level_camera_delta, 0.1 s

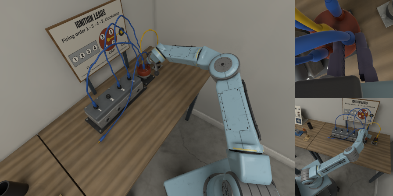R -33 556 732, -40 72 57, 82 0 57, 14. Base. Camera 711, -5 79 61, 100 6 0

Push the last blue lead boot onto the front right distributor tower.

R499518501499500500486 B500500500
